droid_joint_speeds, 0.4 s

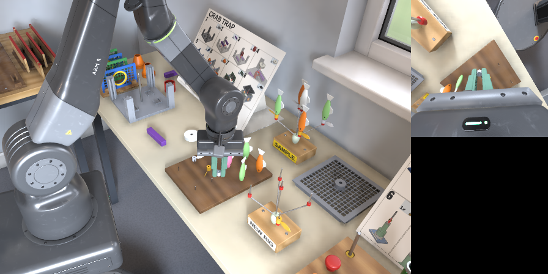R joints -10 39 108 0 34 121, 453 7 864, 0 0 -100, -94 35 0, 11. Torso joints 468. Base. Camera 168 -626 1548, 28 72 -64, 93 -36 1

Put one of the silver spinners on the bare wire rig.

[0.11, -0.24, -0.20, 0.00, 0.44, -0.32, 0.93, 0.000, 0.000, 0.000, 0.000]
